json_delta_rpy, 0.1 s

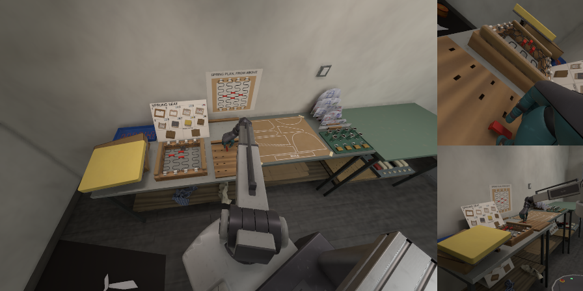R 579 -287 852, 0 0 -100, 41 91 0, 7, tips 15 29 122, 15 66 123, 6 36 87, -9 31 78, -18 32 70. Base. Camera 20 130 1683, 55 -34 -76, -52 -85 0

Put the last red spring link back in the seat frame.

{"arm": {"position": {"x": -0.1, "y": -1.0, "z": -3.6}}}
